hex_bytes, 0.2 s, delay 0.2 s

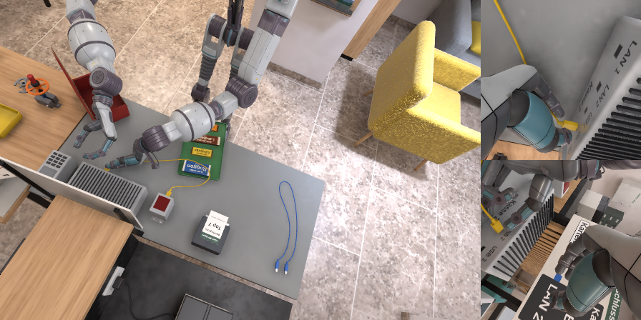R -378 976 439, -65 30 -70, 75 14 -64, 31, tips 21 32 153, 30 84 154, 6 83 154. L -321 1141 449, -91 23 -34, -11 -94 -34, 11, tips 22 -36 154, 23 -80 155, 9 -55 94. Base. Camera 1992, 17 90 41, 98 -18 0

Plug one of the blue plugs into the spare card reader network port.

800800800800800800BC580080080080080080080080080080C86D70C8138077F3E89800800800800800800800800800800800800
